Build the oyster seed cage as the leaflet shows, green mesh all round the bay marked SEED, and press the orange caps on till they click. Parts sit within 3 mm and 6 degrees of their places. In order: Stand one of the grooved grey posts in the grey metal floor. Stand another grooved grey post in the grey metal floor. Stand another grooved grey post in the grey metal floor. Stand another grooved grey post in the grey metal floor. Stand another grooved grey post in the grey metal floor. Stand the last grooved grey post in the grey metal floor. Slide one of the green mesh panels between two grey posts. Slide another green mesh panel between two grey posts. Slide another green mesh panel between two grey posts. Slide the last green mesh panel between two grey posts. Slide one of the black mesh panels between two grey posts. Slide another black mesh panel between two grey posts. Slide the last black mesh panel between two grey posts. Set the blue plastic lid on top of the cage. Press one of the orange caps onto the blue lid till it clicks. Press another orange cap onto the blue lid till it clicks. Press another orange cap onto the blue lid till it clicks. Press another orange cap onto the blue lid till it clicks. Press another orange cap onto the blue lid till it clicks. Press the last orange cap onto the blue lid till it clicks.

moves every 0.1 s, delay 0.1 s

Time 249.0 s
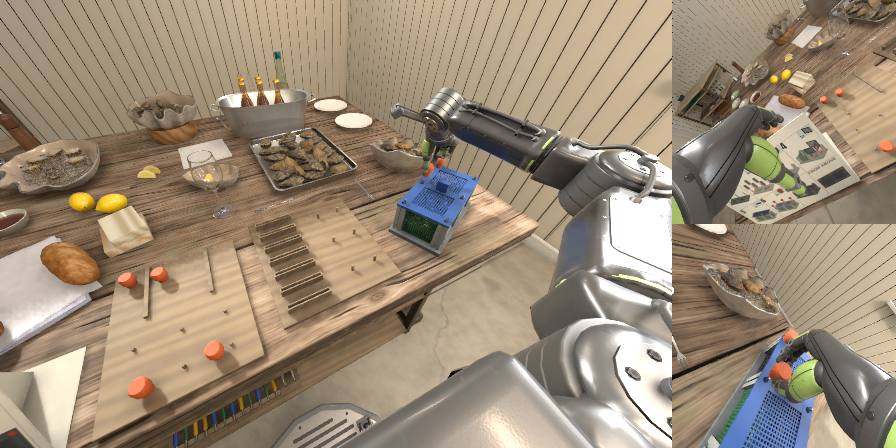C545 R568592405501600502555498584023t515528624i523565625m505567625r490543556l478542551e600549322 L374553264500600500542500409096t515512623i521394624m504394625r487393622l472396602e379548180

hold
R500499499
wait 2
R499505498
R498511497499500499500
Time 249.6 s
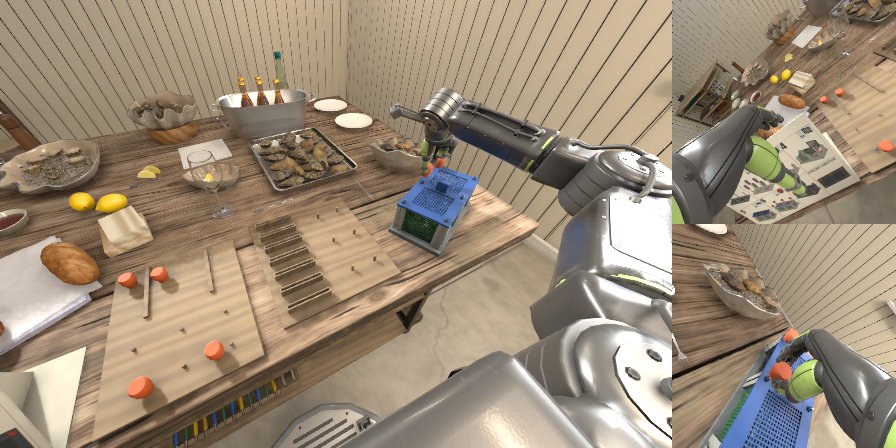C545 R567592404501600502555498584023t515528624i523565625m505567625r490543556l478542551e600549322 L374553264500600500542500409096t515512623i521394624m504394625r487393622l472396602e379548180

R499512497
R499511499500500499500
R500506499
Rt501532488i498484495
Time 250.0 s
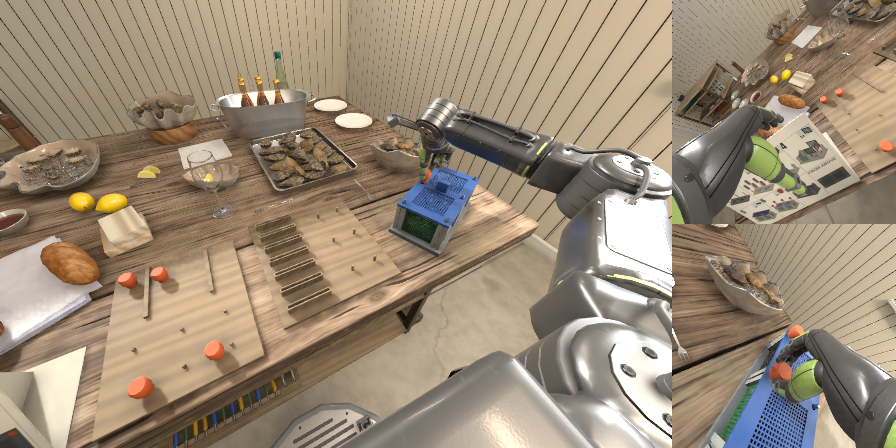C545 R567597404503600501555498584023t515528624i523565625m505567625r490543556l478542551e600551322 L374553264500600500542500409096t515512623i521394624m504394625r487393622l472396602e379548180

R500499499
hold
R500500499t503535485i498482493m500481491
R500505499t504538483i497481493m500479491
